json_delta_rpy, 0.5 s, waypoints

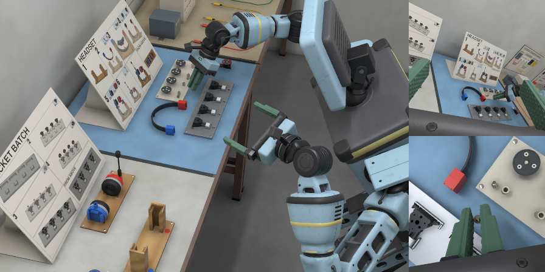R 565 -460 63, 41 22 -88, 49 -87 1, 10. L 479 149 393, 67 -74 -7, -68 -64 36, 110. Base. Camera 684 1286 1350, -7 -75 -66, -100 7 3

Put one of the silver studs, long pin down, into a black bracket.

{"right": {"position": {"x": -68.2, "y": 56.2, "z": 3.5}, "rotation": {"roll": 15.7, "pitch": -25.4, "yaw": -3.7}, "grip": 0.00}, "left": {"position": {"x": 0.1, "y": 0.1, "z": -0.1}, "rotation": {"roll": 0.0, "pitch": 0.0, "yaw": 0.1}}}
